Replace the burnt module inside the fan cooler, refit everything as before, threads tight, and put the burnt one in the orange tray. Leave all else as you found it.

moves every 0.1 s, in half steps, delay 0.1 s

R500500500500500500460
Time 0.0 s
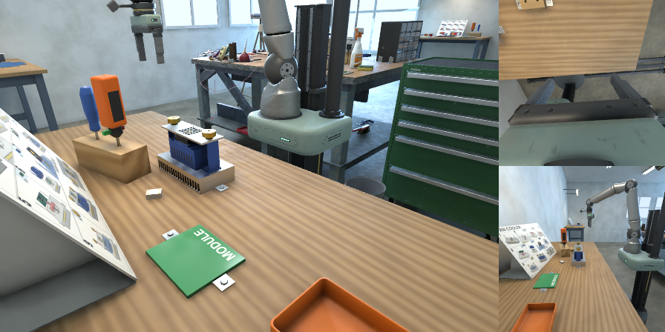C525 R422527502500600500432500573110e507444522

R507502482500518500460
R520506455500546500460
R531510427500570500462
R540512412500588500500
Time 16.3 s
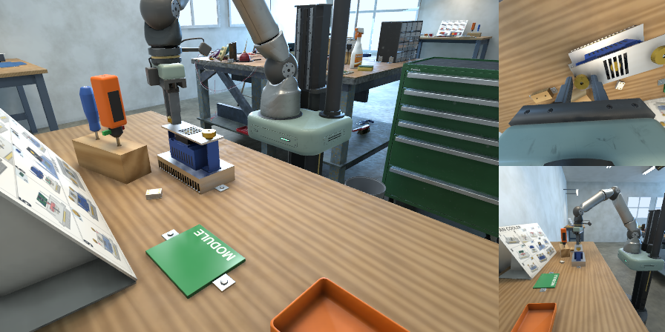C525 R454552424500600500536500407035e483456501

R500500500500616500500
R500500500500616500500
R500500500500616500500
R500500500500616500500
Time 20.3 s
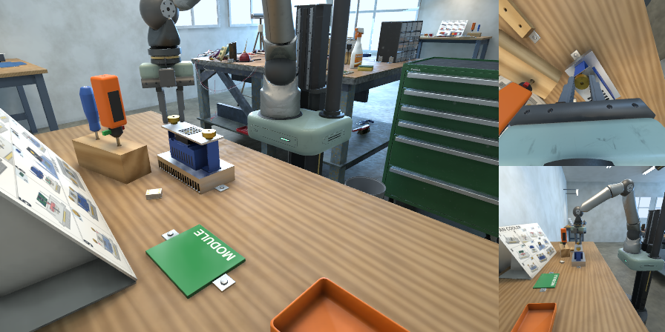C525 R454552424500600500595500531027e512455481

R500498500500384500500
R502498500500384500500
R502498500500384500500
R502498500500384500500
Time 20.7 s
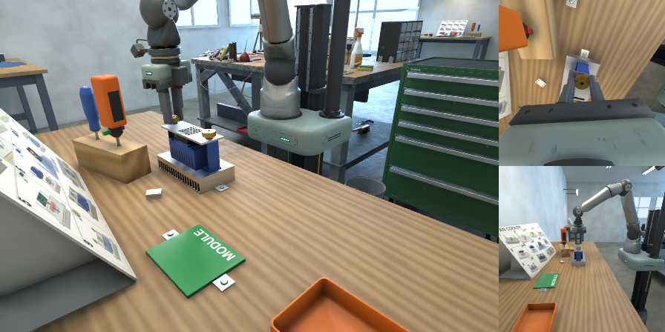C525 R454552424500600500535500594027e508453485

R500498500500384500500
R500498500500384500500
R502498500500384500500
R502498500500384500500e490500508
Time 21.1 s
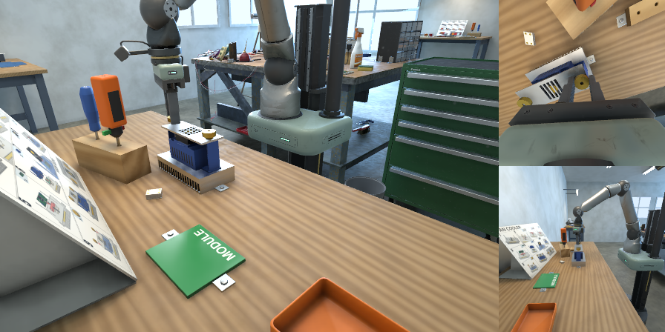C525 R454552424500600500449500586027e504453488

R502498500500384500500
R500498500500384500500
R500498500500382500500
R500498500500384500500
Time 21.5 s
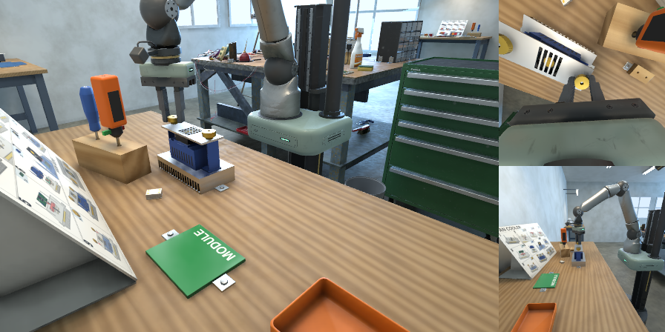C525 R454552424500600500401500514027e501453490

R500498500500384500500
R500498500500384500500
R500498500500384500500
R500498500500382500500
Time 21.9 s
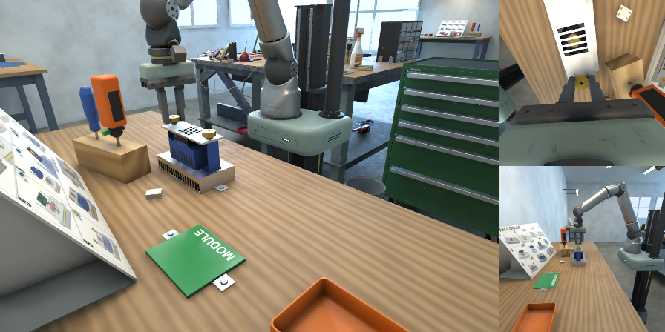C525 R454552424500600500427500432027e497453492

R500498500500384500500
R500498500500384500500
R500498500500384500500
R500498500500384500500
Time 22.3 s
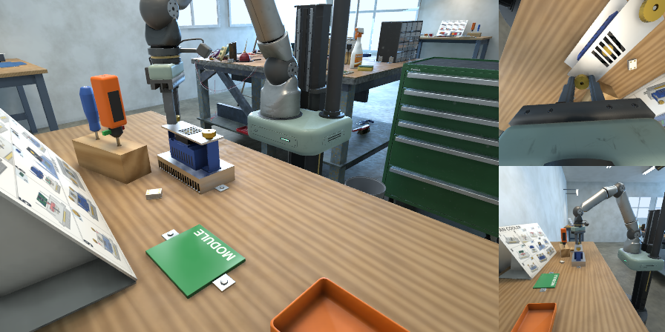C525 R454552424500600500508500400027e493453495

R500498500500398500500
R500498500500428500500
R500498500500452500500
R500498500500460500500
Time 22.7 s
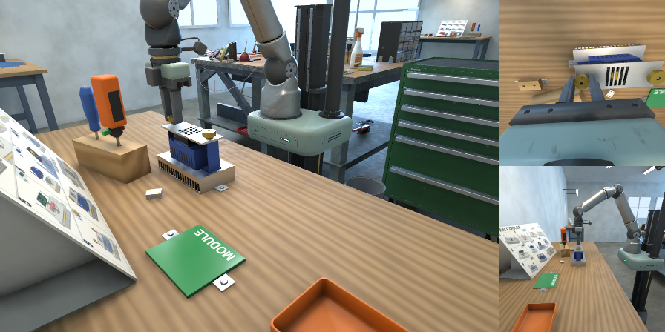C525 R454552424500600500576500435027e489454498

R502500500500460500500e471508517
R502500500500460500500e438520535
R500498500500472500500e443520531
hold
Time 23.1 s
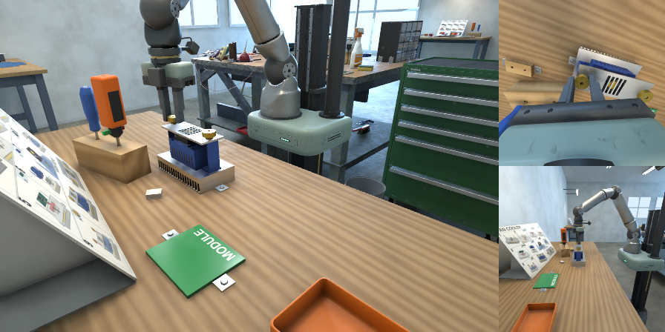C525 R454552424500600500591500458027e482456502

hold
R500498500500550500510
R500498500500600500508
R502498500500616500500
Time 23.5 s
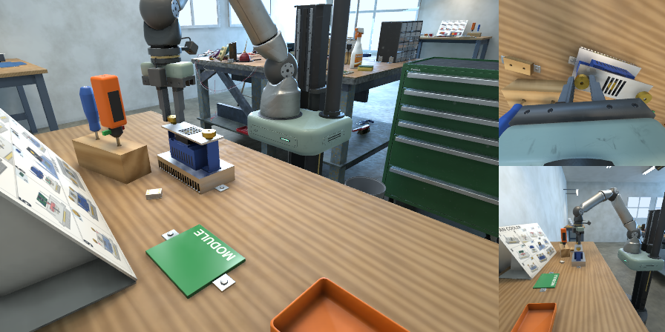C525 R454552424500600500586500449037e480457503

R500500500500616500500
R500500500500616500500
R500502500500616500500
R500500500500616500500
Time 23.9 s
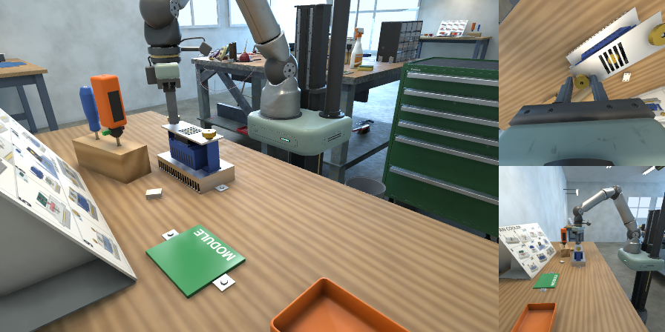C525 R454552424500600500514500401035e486455499

R500500500500616500500
R500500500500616500500
R500500500500616500500
R500500500500616500500
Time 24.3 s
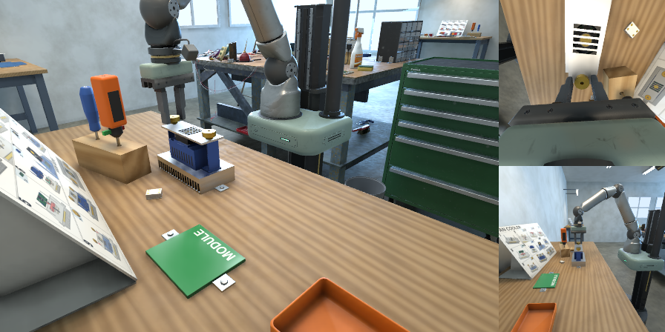C525 R454552424500600500431500427035e491454497

R500500500500616500500
R500500500500616500500
R500500500500616500500
R500500500500616500500
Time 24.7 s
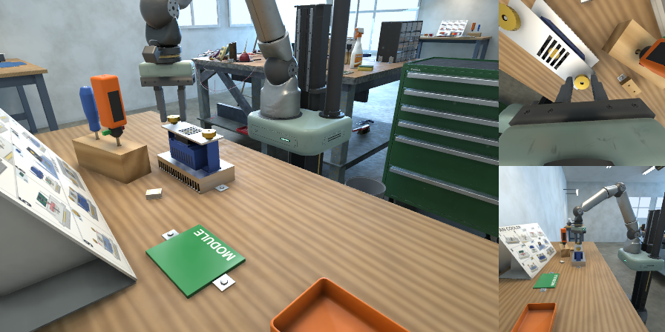C525 R454552424500600500400500508035e495453494

R500500500500616498500
R500500500500616498500
R500500500500616500500
R502500500500616500500
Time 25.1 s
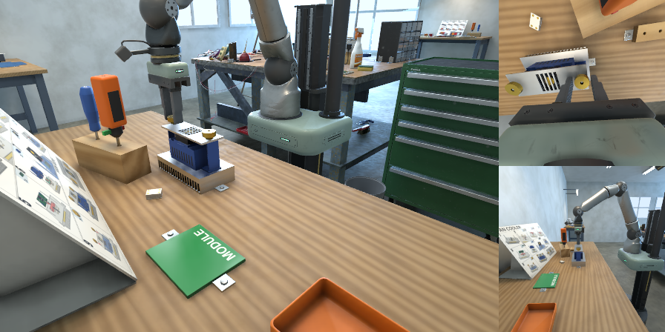C525 R454552424500600500445500583035e499453491

R500500500500616500500
R500500500500616500500
R500500500500616500500
R500500500500616500500
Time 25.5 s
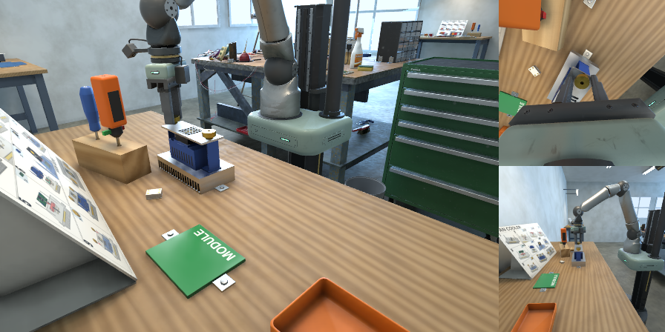C525 R454552424500600500530500595035e503453489

R500500500500616500500
R500500500500616500500
R500500500500616500500
R500500500500616500500
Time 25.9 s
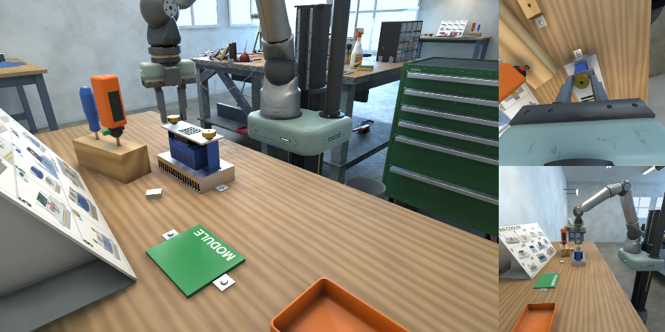C525 R454552424500600500593500536035e506453486

R500500500500610500500
R500500500500584500500
R500500500500556500500
R500500500500542500500
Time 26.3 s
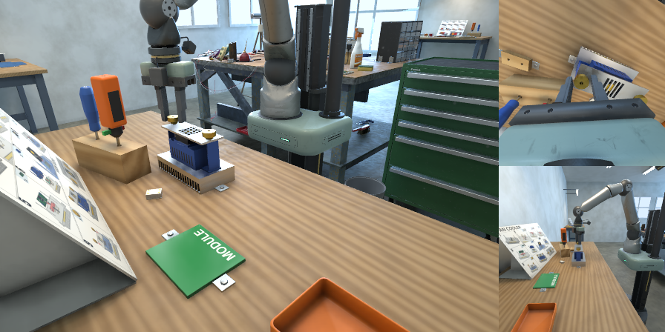C525 R454552424500600500591500459035e510454484

R500502500500540500500e519506485
R500504500500540500500e548516460
R502500498500532500500e558522451
R500496498500516502500
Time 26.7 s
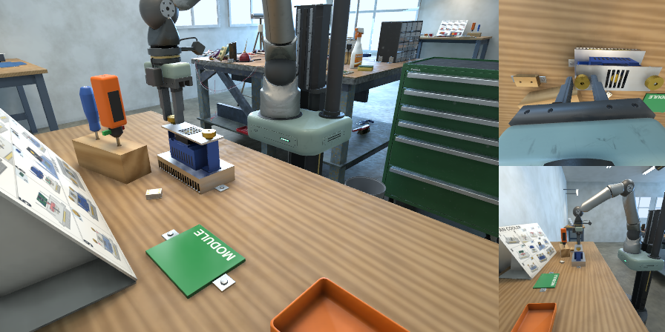C525 R454552424500600500573500432035e515456479

R498498502
R498500502500500500500
hold
R500500500500482500466
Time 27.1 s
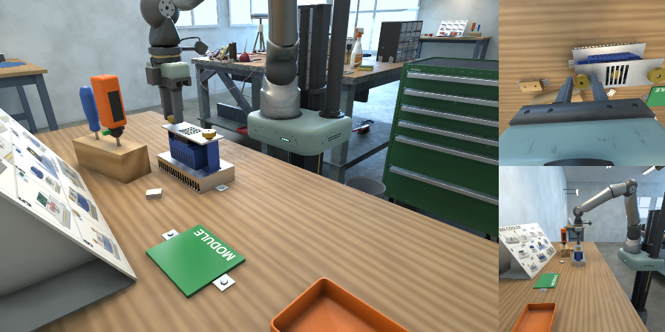C525 R454552424500600500568500427035e519457476

R500500500500436500500
R500500500500398500500
R500500500500384500500
R500500500500384500500
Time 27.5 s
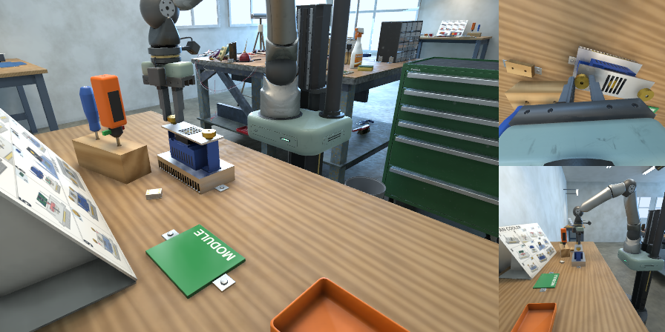C525 R454552424500600500593500463026e516456478

R500500500500384500500
R500500500500384500500
R500500500500384500500
R500500498500384500500
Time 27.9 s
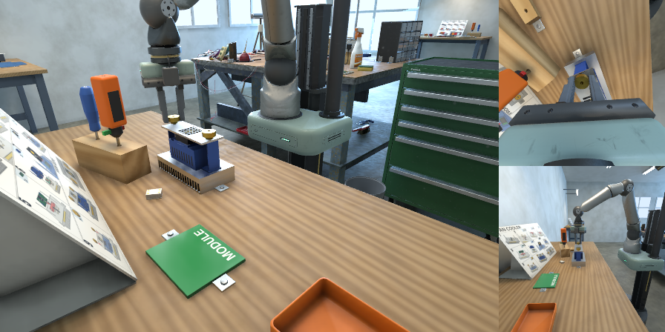C525 R454552424500600500587500549026e511454482

R500500498500384500500
R500500498500384500500
R500500498500384500500
R500500498500384500500
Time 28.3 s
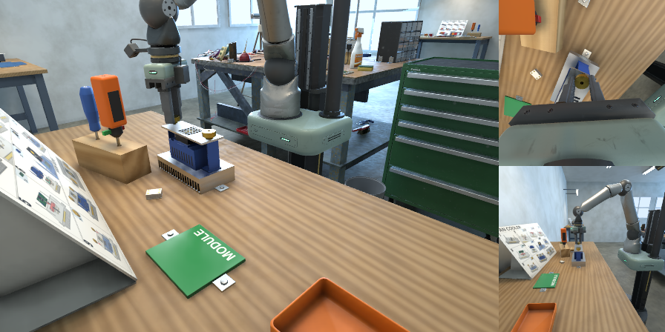C525 R454552424500600500516500599026e507453485

R500500498500384500500
R500500498500384500500e490498508
R500500498500384500500
R502500498500384500500
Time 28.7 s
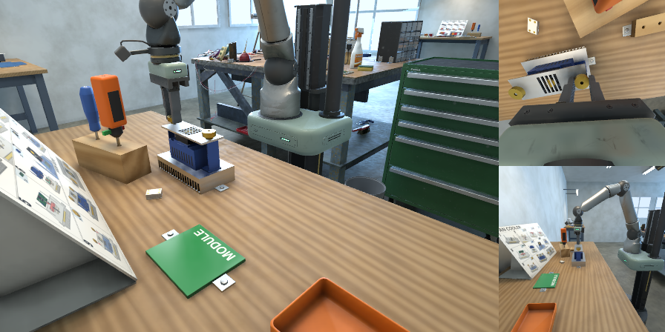C525 R454552424500600500433500574026e503453488

R502500498500384500500
R502500498500382500500
R502500500500382500500
R502500500500384500500
